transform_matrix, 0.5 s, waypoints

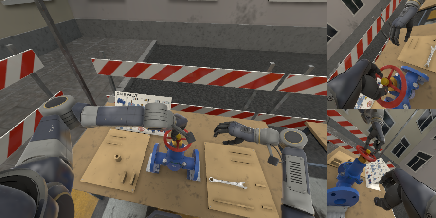R 477 -201 1023, 17 42 -89, 34 82 45, 40, tips 15 19 125, 21 74 125, 4 74 125, -12 75 122, -27 77 109. L 431 2 1071, 0 0 -100, -86 51 0, 18, tips 15 -23 125, 16 -70 125, 6 -44 67, -10 -41 60, -22 -41 54. Base. Camera 114 13 1538, 70 12 -70, 17 -99 0
right matrix: -0.923 0.343 0.173 0.477 0.384 0.823 0.418 -0.201 0.001 0.453 -0.892 1.023; gripper: 0.040; thumb: 0.015 0.019 0.125; index: 0.021 0.074 0.125; middle: 0.004 0.074 0.125; ring: -0.012 0.075 0.122; little: -0.027 0.077 0.109
left matrix: -0.507 -0.862 0.001 0.431 -0.862 0.507 -0.002 0.002 0.001 -0.002 -1.000 1.071; gripper: 0.018; thumb: 0.015 -0.023 0.125; index: 0.016 -0.070 0.125; middle: 0.006 -0.044 0.067; ring: -0.010 -0.041 0.060; little: -0.022 -0.041 0.054
base: 0.000 0.000 0.000

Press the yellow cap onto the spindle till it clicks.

right matrix: -0.923 0.343 0.173 0.477 0.384 0.823 0.418 -0.201 0.001 0.452 -0.892 1.023; index: 0.021 0.075 0.125; little: -0.027 0.076 0.109
left matrix: -0.506 -0.862 0.000 0.431 -0.862 0.506 -0.002 0.002 0.001 -0.001 -1.000 1.071; gripper: 0.025; thumb: 0.015 -0.019 0.125; index: 0.015 -0.074 0.125; middle: 0.006 -0.043 0.074; ring: -0.010 -0.040 0.066; little: -0.021 -0.039 0.059
